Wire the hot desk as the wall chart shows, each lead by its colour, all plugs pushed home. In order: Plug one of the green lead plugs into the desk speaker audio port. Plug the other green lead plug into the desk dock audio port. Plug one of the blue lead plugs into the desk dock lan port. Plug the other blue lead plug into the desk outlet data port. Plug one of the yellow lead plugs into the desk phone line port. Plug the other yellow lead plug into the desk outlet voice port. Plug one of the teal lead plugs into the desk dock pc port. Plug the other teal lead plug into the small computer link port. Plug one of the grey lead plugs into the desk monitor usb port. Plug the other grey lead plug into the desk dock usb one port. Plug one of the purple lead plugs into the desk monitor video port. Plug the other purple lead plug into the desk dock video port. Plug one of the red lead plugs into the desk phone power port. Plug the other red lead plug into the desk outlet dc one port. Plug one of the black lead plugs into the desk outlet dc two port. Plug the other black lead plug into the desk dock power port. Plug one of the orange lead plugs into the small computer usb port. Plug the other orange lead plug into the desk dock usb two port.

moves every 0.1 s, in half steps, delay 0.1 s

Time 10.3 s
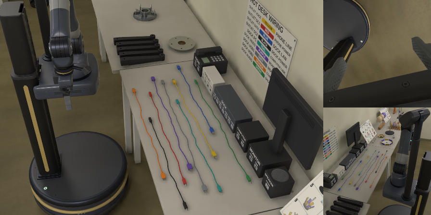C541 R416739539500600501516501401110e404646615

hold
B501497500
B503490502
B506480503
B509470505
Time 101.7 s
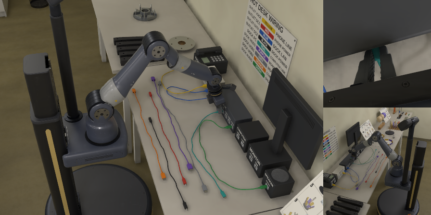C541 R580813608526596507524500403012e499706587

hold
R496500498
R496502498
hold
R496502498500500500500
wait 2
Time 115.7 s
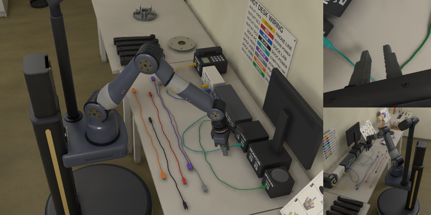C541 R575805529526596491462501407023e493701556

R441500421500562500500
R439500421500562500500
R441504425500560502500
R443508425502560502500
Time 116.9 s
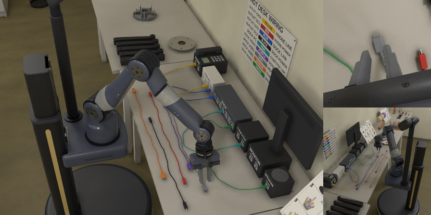C541 R551811498508597475403502477023e489701544

hold
R498498500
R498502498
R498514496500502502500
R498526496500502504500
R500532494
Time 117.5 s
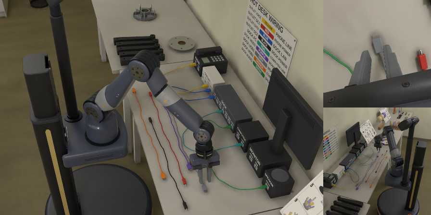C541 R551813497507597475403501477023e489702544

R500530494
R500522494
R500512496
R500504498498502500500
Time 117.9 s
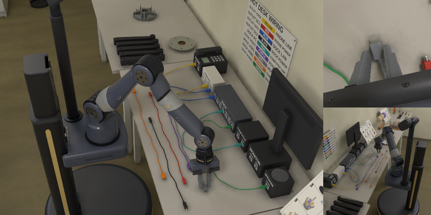C541 R551819496506597475403500477023e493705541

hold
R498500502500500500500
hold
hold
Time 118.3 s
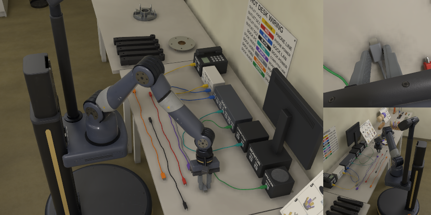C541 R551820496506597475402500478023e493705541

R500498500
R500498500500500500477
hold
hold
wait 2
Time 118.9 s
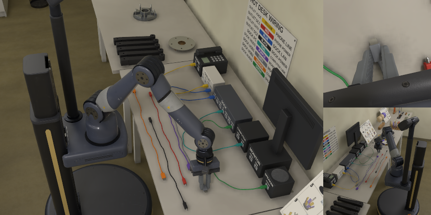C541 R551820496505597475402500478016e493705541

R498490500500498500500
R498478500
R500460502500494500500
R504446504500488500500
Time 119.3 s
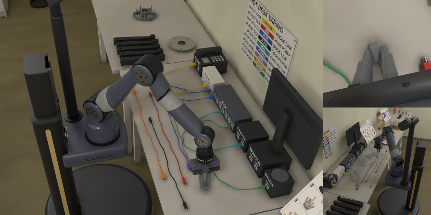C541 R551817496506597475403500477016e492704542

R516446508500478500500
R532456513500466500500
R548468521500454500500
R558480527500444500500
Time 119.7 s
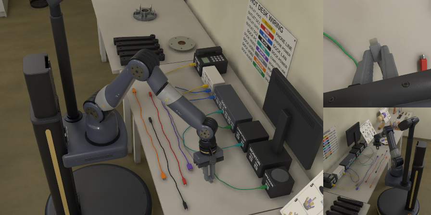C541 R556806498511597476410500457016e488701544

R565490529500440500500
R567494529500440498500
R565498529500440498500
R565498529498440498500
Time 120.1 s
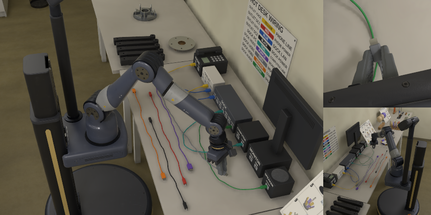C541 R570804504520597484437500422016e492703545

R567500529498440498500
R567500529500440500500
R565502529500440500500
R565506531500440498500
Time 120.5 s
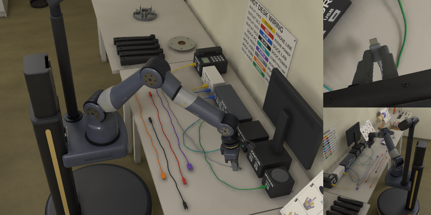C541 R585804511525597494478500402016e499709545

R558512527500446498500
R548520521500452498500
R534526513500464498500
R520532508500478500500
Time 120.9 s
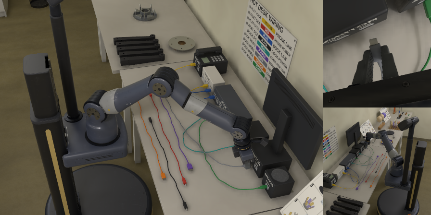C541 R597808516526596504516500401016e508719543

R510528504500488500500
R504518502500494498500
R500508502500496498500
hold
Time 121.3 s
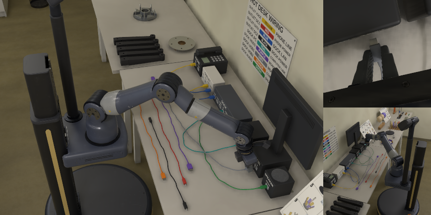C541 R599814517526596507525500403016e511725542

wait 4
R500498500
hold
hold
hold
R500496502
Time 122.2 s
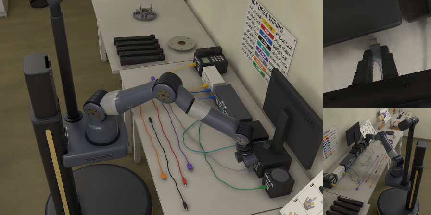C541 R599814517526596507525500403016e511725542

hold
R502496502502500500500
R502498504
R504498504
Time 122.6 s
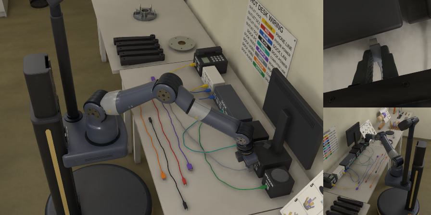C541 R600814517526596508525501403016e512725542

R506498504
R508498502
R510498502
R512498504
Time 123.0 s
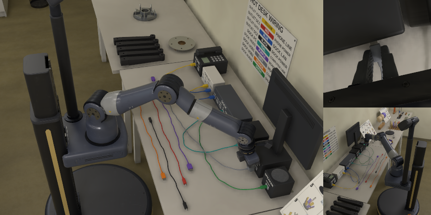C541 R602814517526596508525501403016e513727542

R514498506
R516498506
R518498506
R518498506
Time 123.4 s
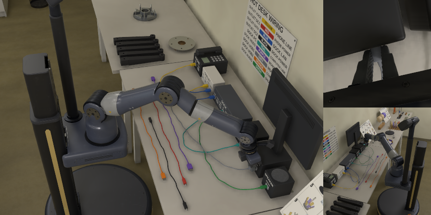C541 R603814518525597507525501403016e514729542

R518498506
R524498508
R500500502500500498500
R500500502500500494500
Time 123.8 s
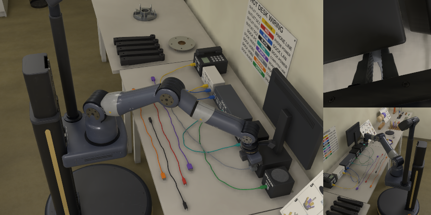C541 R603813518523597507525501403016e515731542

hold
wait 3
R500498502
R498498502502500496500
R496498502
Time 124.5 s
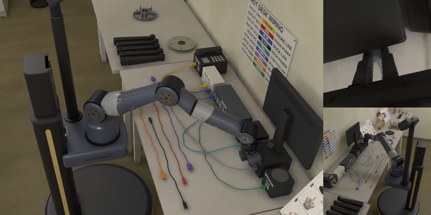C541 R603814518526596507525501403016e514729543

hold
hold
R496498502500498502510
R496498502500498502508
R498496502500500500500
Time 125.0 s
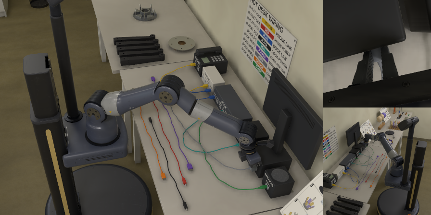C541 R603814518526596508525501403019e514728542

R498496500
R496496500
R492488498500496500500
R484478502500492500500
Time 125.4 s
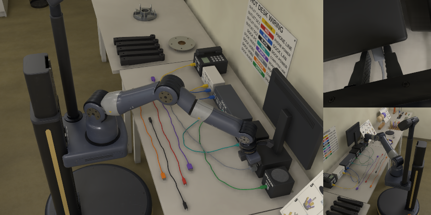C541 R603813518526596508525501403024e513728543

R466468521500486500500
R449464543500478500500
R437470573500472500500
R430482595500470500500
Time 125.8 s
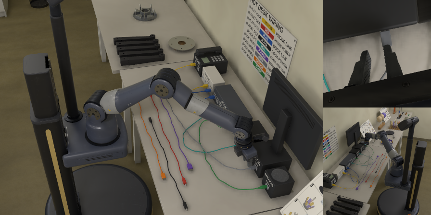C541 R596808523525596510536501407024e508719545

R426488607500468502500
R424490611500466502500
R424492613500466500500
R422494615500466500500
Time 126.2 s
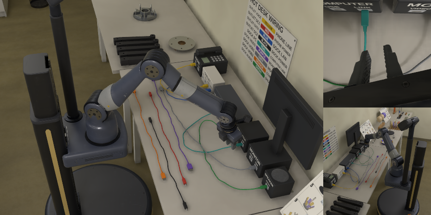C541 R581805545522596516557501418024e498705555

R420496617500464502500
R420498621500464502500
R420498619500466502500
R420498619500464502500
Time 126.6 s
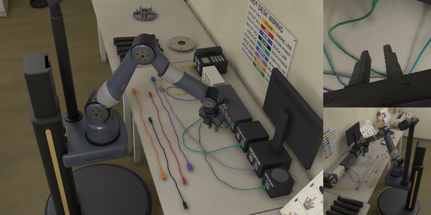C541 R564804571517596520576500435024e487695566

R420498619502464500500
R420500619502464500500
R420498619500464502500
R420498621500464502500
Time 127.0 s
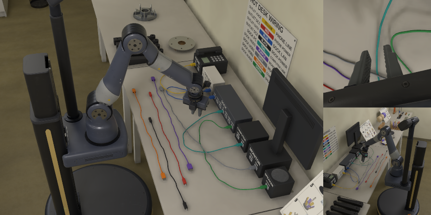C541 R547804596511596524591500458024e478690575

R422500619502466500500
R422500619502466500500
R424502617500466502500
R426504613500466502500
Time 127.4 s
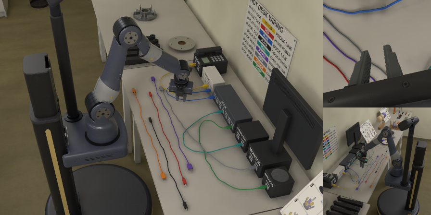C541 R530804622504597525599500483024e471688584

R426504613502466502500
R430504609502468500500
R438512595502468500500
R451518575502470502500
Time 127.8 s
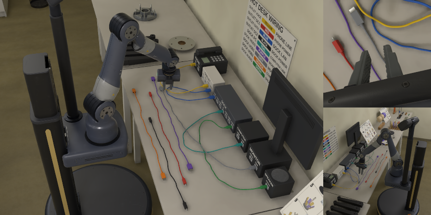C541 R514805646498597525600500508024e468689594

R473518546502476502500
R488516520502484500500
R498510506
hold
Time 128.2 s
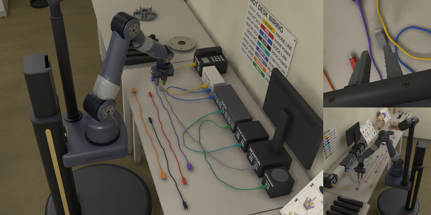C541 R507809657493597525597501526024e469692601

hold
hold
R500498498
hold
R500498496
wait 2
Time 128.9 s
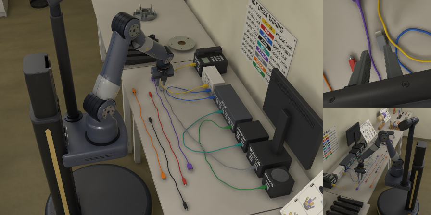C541 R507810657493597525597501526024e469692601

R500500498
hold
R500500498498498500500
R504510504488496496500
R508522510480492492500
R508532512480492492500
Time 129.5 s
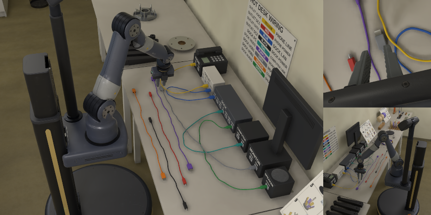C541 R507811657493597521596501528024e470693602

R504534508486494494500
R502528504492498498500
R500518502
R500510498
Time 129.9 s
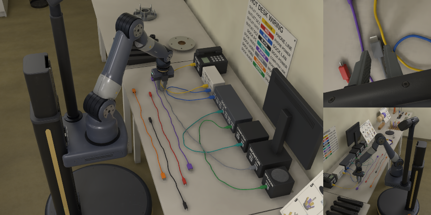C541 R508817660496599510595500532024e472697610

hold
hold
hold
R500500498500500500476
hold
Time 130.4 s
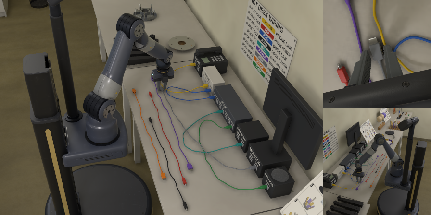C541 R508819660496599510595500532024e473698610

hold
hold
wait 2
R498488498
R500476498500504500500
